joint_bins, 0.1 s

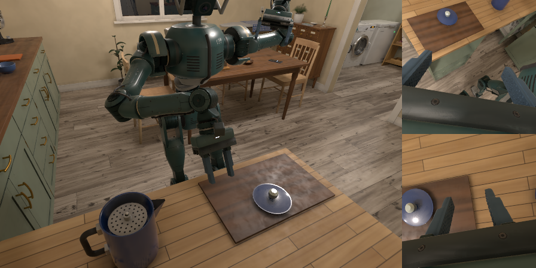R joints 69 36 -57 86 -129 84 39, 631 -219 201, 52 1 -85, 1 -100 0, 50. L joints 90 96 -29 137 -45 80 15, 254 230 445, 49 -56 -67, -70 -71 9, 110. Torso joints 449. Base. Camera 991 -479 637, -73 39 -57, 46 89 3

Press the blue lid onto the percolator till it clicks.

126 119 124 124 126 123 126 115 128 128 128 128 128 128 128 255 128 128 128 128
